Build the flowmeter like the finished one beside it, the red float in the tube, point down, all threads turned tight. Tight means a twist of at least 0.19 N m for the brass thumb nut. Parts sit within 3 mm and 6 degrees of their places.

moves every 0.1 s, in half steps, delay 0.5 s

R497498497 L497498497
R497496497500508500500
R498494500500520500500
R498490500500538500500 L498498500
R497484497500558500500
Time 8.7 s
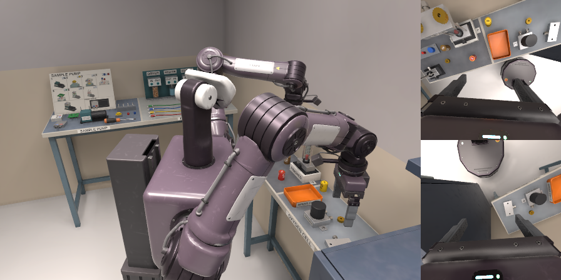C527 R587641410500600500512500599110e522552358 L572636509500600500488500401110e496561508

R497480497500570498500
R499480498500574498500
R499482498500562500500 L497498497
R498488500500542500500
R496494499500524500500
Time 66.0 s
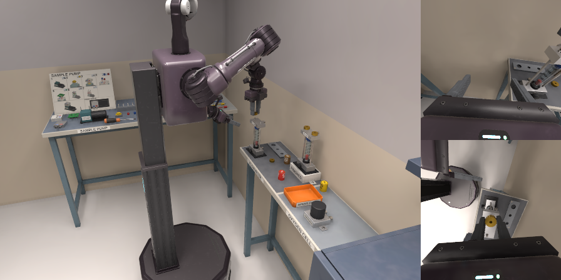C527 R551649604500600500582500557025e547546534 L529671632582550529534500406091e449619678

R499512498
hold
hold
hold
R499504498500548500500
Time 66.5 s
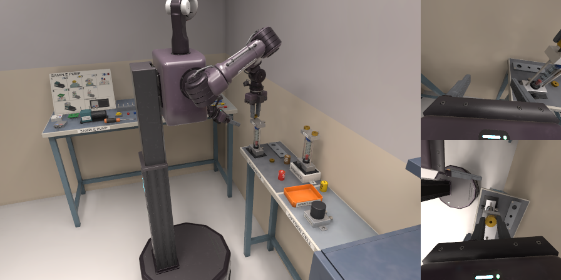C527 R551653603500600500582500557025e547548535 L529671632582550529534500406091e449619678

R499506498500594500500
R499506498500610500500
R499508498500612500500
R499508498500612500500e515532498
R499508498500612500500
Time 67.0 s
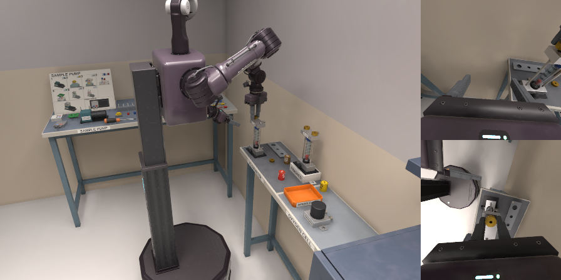C527 R551653603500600500585500553025e548549535 L529671632582550529534500406091e449619678

R499506498500612500500e511526499
R499504498500612500500e504512501
R499504498500612500500e499504504
R499504498500612500500e501508502
R499504498500614500500e499502506
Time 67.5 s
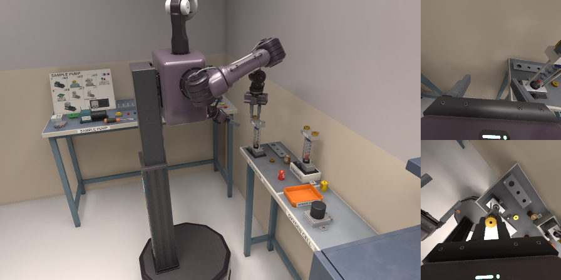C527 R551654603500600500589500454024e552557534 L529671632582550529534500406091e449618678

R499504498500614500500e499502506
R499504498500612500500e501506504
R499504498500612500500e499502506
R499504498500612500500e501508504
R499504498500612500500e499504504
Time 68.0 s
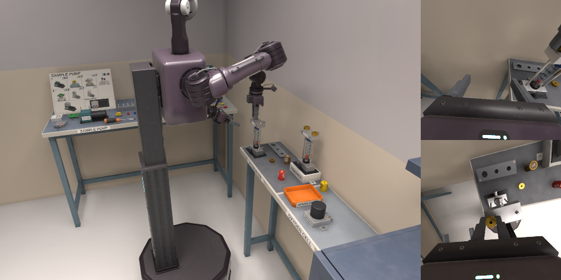C527 R551654603499600500504500400024e554560533 L529671632582550529534500406091e449618678

R499504498500612500500e499504504
R499504498500612500500e499502506
R499504498500612500500e501506504
R499504498500612500510e501506502
R499504498500612500508
